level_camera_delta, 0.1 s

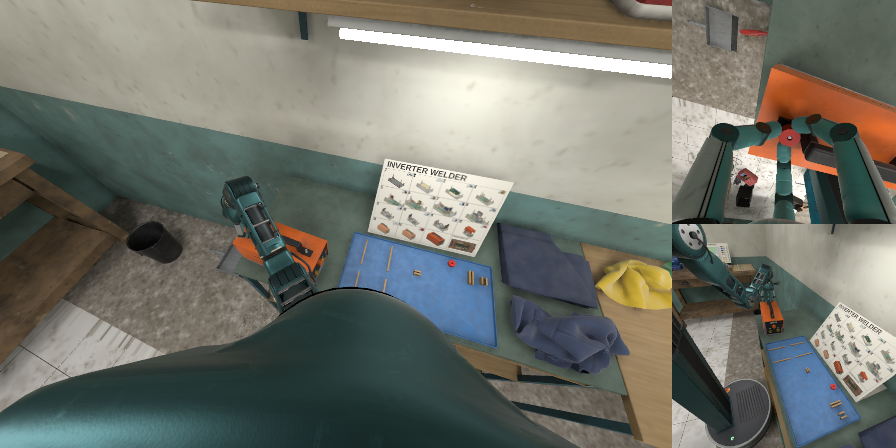R -295 657 405, 0 100 -1, 84 -1 -55, 20, tips 0 -12 147, 17 10 151, -20 11 151. Base. Camera 804, 0 84 54, 100 0 0

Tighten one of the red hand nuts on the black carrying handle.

R499499501501506500496t500492504i499499500m503498499 B500500500
